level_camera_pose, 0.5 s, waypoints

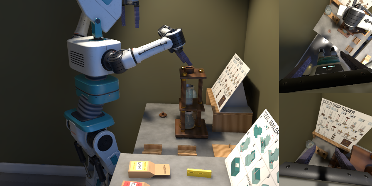R 289 452 1786, 58 80 16, 26 1 -97, 83. L -64 205 1772, 0 100 0, 61 0 -79, 128. Base. Camera 1555, -1 34 94, 100 3 0
R572613697558580516526501403083 L484551693500600500561500421128 B500500500

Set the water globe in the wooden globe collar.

R578648729565571527538500407083
